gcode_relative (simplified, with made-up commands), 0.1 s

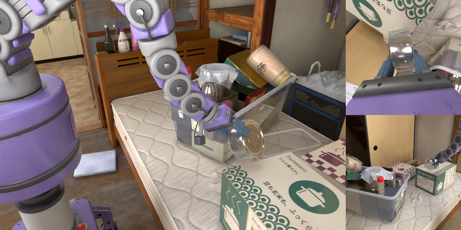R 610 -312 372, 72 -15 -68, -34 77 -54, 51. Base. Camera 127 -857 827, 38 79 -48, 89 -46 -4

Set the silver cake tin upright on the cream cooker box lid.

G91 G1 X-5.4 Y-5.2 Z-4.4 A-3.2 B-1.6 C1.8 S43.8
